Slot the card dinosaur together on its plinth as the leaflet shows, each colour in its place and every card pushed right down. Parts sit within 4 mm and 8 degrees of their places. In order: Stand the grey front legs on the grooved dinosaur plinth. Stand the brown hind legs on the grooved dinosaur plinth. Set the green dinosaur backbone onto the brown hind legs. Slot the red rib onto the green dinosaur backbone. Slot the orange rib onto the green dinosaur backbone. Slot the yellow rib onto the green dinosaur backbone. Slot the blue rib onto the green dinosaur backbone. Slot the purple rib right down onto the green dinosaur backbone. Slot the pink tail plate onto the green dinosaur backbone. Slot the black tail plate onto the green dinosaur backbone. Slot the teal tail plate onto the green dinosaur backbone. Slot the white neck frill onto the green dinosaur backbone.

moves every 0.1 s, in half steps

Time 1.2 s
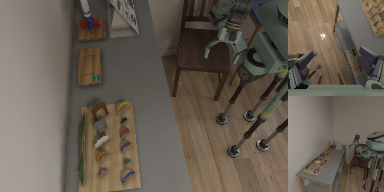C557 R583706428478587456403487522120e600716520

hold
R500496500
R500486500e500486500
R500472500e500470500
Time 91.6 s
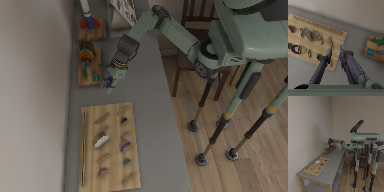C557 R455723400456587477454500589024e513698495

R551530404498482500500e456506457
R552528402498482502500e452504446
R550528402500484500500
R552528400500486500500
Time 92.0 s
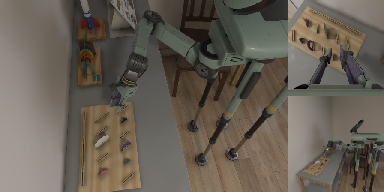C557 R465729379459587471443500582024e503698484

R550524402498488500500
R551524406498490500500
R549524408498490500500
R538522427
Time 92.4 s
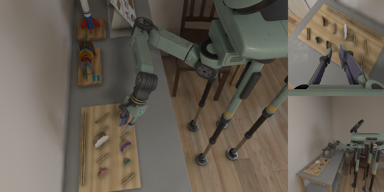C557 R476734359461586468437500577024e493695468

R526520450498496500500
R512520475
R504518494500498500500
R500514502
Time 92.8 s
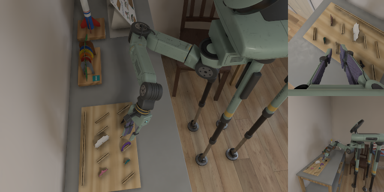C557 R479738352461586467435501576024e490696461

R500510502
hold
hold
hold
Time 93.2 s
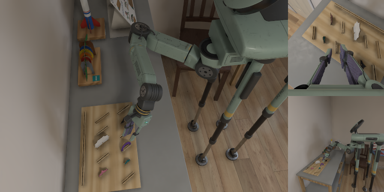C557 R479740352462586467435500576024e490696461

R500512500
R500528500
R500548500
R500562500
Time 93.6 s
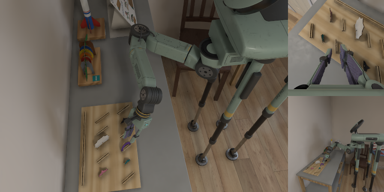C557 R479748352462586467435500576024e490699462

R500562500
R500558500
R500542500
R500526500
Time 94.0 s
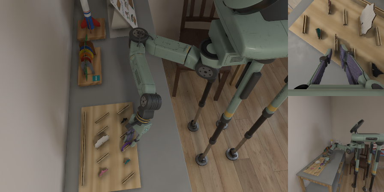C557 R479758352462586467435500576024e489705462

R502512500
hold
hold
R500500500500500500476
hold
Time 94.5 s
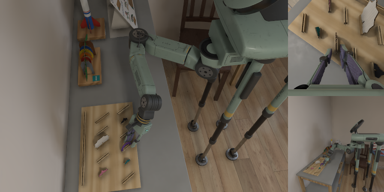C557 R479759352462586466435500576024e489706462

hold
hold
hold
hold
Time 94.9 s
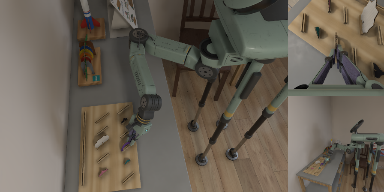C557 R479759352462586467435500576003e489706462

hold
hold
hold
hold
R500486500
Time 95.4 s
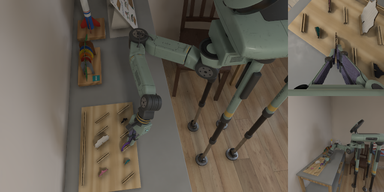C557 R479759352462586467435500576002e489706462

R500470500
R500450500
R498440504
R493450517
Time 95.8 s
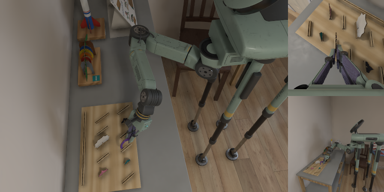C557 R479748352462586466435500576002e489701462

R485464535
R475468560500502500500
R466464583
R463460593500502500500
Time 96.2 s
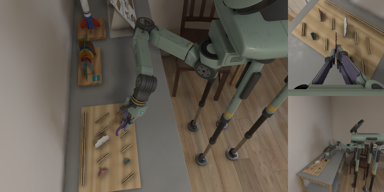C557 R474741366461586467436501576002e496699474

R461460595500504500500
R464460597502506498500e554510572
R464460597502506498500
R464458599502508500500
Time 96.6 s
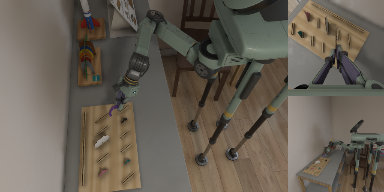C557 R466732388461586468439501579002e508701491

R466456597502510500500
R467458595502514498500
R466458597500520498500
R464464597500528500500
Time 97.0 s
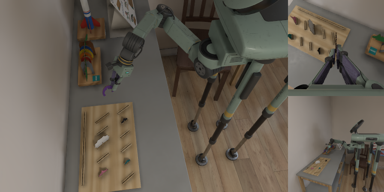C557 R459723408458587473449501586002e520701501

R460470600502532502500
R456480602502530500500
R452488600500526500500
R448490600500522502500
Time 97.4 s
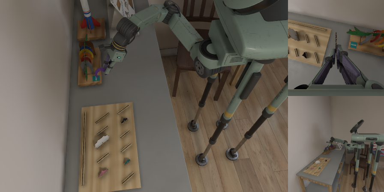C557 R449719430453587483468501595002e529699506

R448490600500518502500
R449492596500514502500
R449494596502514502500
R450494598502512500500e508506505
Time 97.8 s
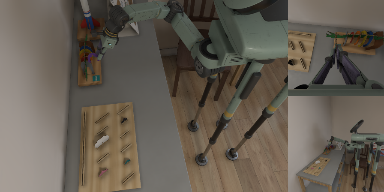C557 R438717451451586488478501597002e534700509

R448492600500512500500e504508504
R449492596500510502500e498506500
R449492596502510502500
R451494594500508502500
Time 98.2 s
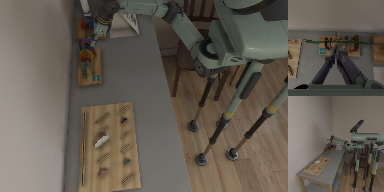C557 R428715473451587491485501599002e534702509

R453496588500508502500
R462500573
R476504548502504502500
R488512521
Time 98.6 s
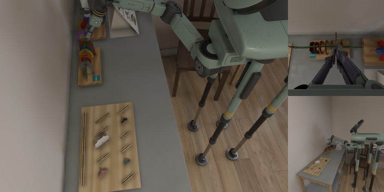C557 R421716486450586493488501599002e532701509

R494518504
R498516500
R500510500
hold
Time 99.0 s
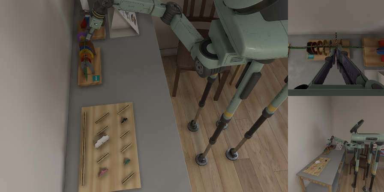C557 R421719486449586494488501599002e532703509

hold
hold
R502512500
R504528500
R504546500
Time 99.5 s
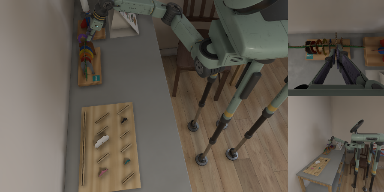C557 R421722486449586494488500599002e533705509

R502554500
R500544500
R500532500
R500520500
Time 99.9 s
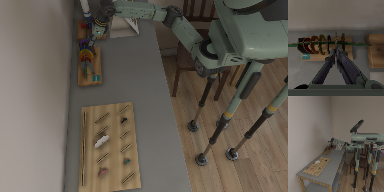C557 R421731486449586493488501599002e535710511

R500514500
R500512500
R500512500
R500510500
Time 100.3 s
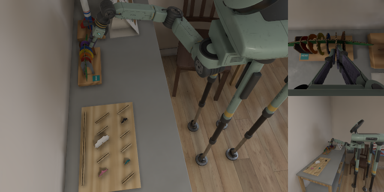C557 R421734486449586494488501599002e535711511

R500512500
R500512500
R500514500
R500518500
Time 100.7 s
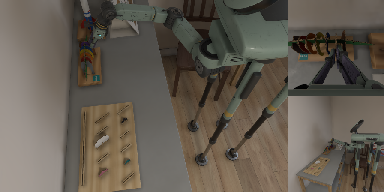C557 R421736486448585493488501599003e536713511

R500520500
R500516500
hold
hold
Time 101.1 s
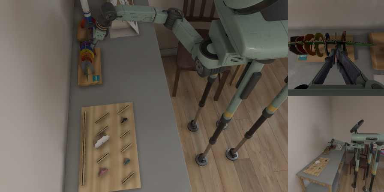C557 R421737486448585493488500599002e536714511

R500502500
R500490500
R500480500500500496500
R500474500500500496500
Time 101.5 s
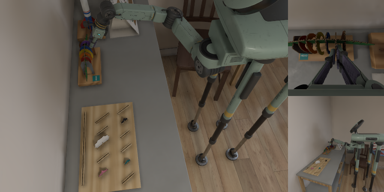C557 R421734486450586493488501599002e535712511

R500480500501500492500
R498486500503500486500
R496488498503500482500
R498488498502500480500
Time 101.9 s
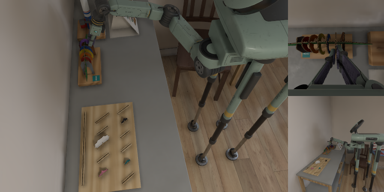C557 R421731486460591494488501599002e530706508

R498488498502500480500
R498490500503500482500
R498490500503500484500
R498492500503500488500
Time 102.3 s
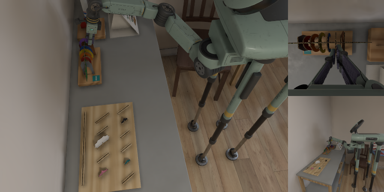C557 R420729486472596496488501599002e523700503

R498496500503500492500
hold
R500500500500500500500
hold
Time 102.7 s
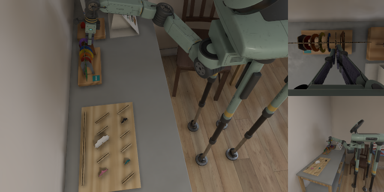C557 R420728486474597497488500599002e520699501

hold
hold
R498502500500500496500
R498502500501500492500
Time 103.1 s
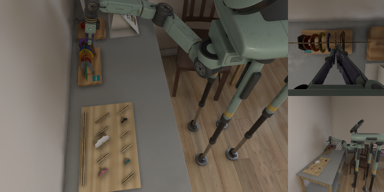C557 R420728486476597496488501599002e520699501

R498506500501500490500
R498508500501500492500
R498512500502500496500
R500516498
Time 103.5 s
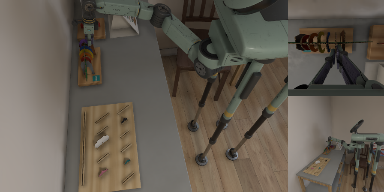C557 R420730486481598497488500599002e517698498

R500516500
R500514500
R500512500
R500514500
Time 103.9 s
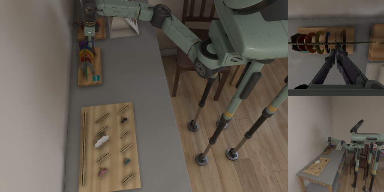C557 R420733486480598497488500599002e517700499

R500514500
R500514500
R500514500
R500514500
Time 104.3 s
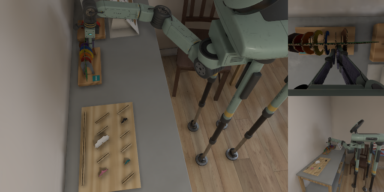C557 R420737486481598497488500599002e518701500

R500510500
hold
hold
R500502500500500498500
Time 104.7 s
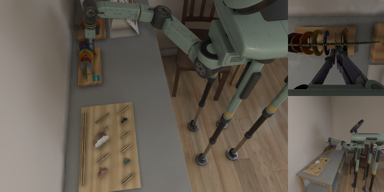C557 R420737486480598497488500599002e518702500

R500502500500500498510
R500502500500500498504
hold
hold
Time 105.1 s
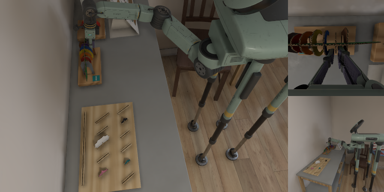C557 R420738486481598497488501599010e517702499

hold
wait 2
R500488500
R500474500
R500456500
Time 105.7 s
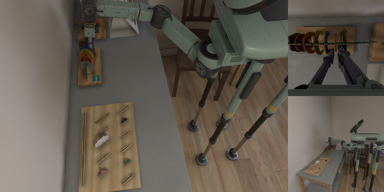C557 R420734486481598497488501599010e517700499

R500442500
R500430498
R500428496500500502514
R503452484
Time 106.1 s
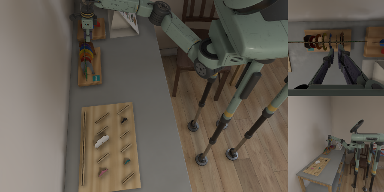C557 R420720485480598497488501599012e516693496

R507480463500500502500
R511498435498498506500e507510509
R515502413499498508500e509516511
R520504400499498510500
